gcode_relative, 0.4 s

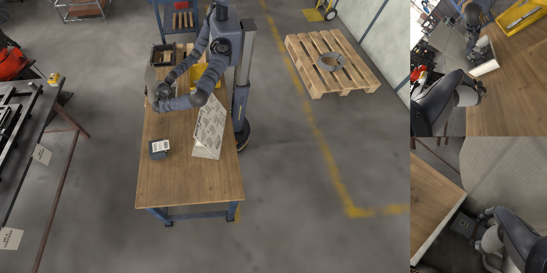R 516 55 57, 0 0 -100, 100 -3 0, 41, tips 15 20 124, 24 76 125, 5 76 125, -10 43 56, -21 41 51. L 475 315 167, 0 0 -100, -23 97 0, 0, tips 34 -65 101, 20 -42 63, 5 -41 64, -10 -37 59, -22 -38 54. Base. Camera 185 1219 1280, 2 -53 -85, -100 6 -6

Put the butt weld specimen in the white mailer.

T1 G91 G1 X0.1 Y-0.4 Z-33.5 A0.0 B0.0 C0.0 S26.8
T1 M100 (thumb) -0.4 -4.5 3.5
T1 M100 (index) 0.1 2.5 1.1
T1 M100 (middle) -0.1 1.8 0.4
